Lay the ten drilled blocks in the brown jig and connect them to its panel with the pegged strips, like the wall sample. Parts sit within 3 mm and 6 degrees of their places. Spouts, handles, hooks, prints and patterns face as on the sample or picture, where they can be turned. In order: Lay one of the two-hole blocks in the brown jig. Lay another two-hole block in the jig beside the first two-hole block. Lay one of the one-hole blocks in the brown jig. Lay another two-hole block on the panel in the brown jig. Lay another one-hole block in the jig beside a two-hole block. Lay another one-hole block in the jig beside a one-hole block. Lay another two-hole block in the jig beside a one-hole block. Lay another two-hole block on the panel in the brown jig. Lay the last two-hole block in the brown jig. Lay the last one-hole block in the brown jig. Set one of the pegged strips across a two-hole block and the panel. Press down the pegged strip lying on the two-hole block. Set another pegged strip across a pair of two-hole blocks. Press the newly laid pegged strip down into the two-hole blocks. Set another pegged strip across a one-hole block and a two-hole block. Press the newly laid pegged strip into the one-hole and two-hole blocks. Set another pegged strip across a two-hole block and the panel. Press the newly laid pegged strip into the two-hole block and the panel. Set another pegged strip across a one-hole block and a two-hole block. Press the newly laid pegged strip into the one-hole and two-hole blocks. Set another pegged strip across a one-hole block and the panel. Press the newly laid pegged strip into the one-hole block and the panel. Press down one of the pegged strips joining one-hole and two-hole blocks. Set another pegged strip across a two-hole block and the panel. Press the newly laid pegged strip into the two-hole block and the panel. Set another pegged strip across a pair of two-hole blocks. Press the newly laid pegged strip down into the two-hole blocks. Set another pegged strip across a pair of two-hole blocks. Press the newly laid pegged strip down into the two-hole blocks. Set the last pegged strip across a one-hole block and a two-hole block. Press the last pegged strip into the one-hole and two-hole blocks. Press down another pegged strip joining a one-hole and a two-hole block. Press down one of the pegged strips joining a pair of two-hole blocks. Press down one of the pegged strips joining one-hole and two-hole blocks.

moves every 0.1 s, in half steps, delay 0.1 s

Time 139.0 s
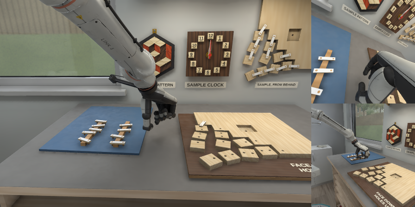C519 R492582419497600500552501586011t524542654i525589656m509561605r486557593l470556584e448467303

R387500482t500502500i500499500m500501500
R385500481500498500500t500503499i500497498m500501497r500500498l500500498
R388500481500496500500t500502500i500498500m500501500r500500501l501500500
R388500481t500500499i500498500m499500500r500500499
R385500481499496502500t500500501i500500501m499500502r500500501l500500501
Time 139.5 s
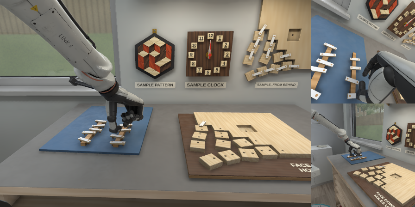C519 R465582415499600501550500587006t525546654i525587656m509562604r486557593l470556583e442466295

R388502481t500501500i500498499
R397506483500498503500t500501501i499500500m500500501
R405512484500496503500i499500500
R435518489i500501500
R459522494499498502500
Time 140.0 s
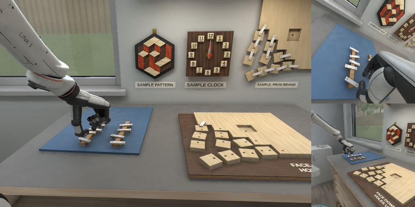C519 R434584410499600502547499588006t525547655i525587657m509562605r486557594l469556584e439465292

R484516498
Ri500499500
hold
hold
hold
